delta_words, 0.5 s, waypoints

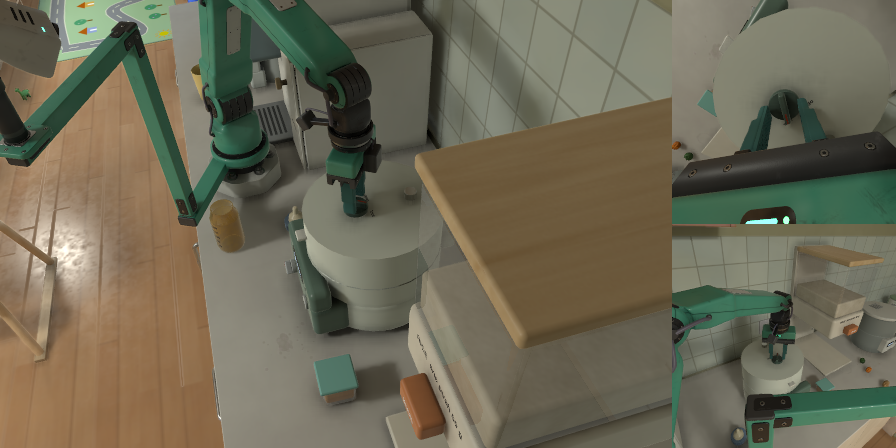R -11 664 703, 0 100 0, 34 0 94, 36. Camera 909, -5 72 69, 100 6 0

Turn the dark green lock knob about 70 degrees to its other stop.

R down 4 close 29
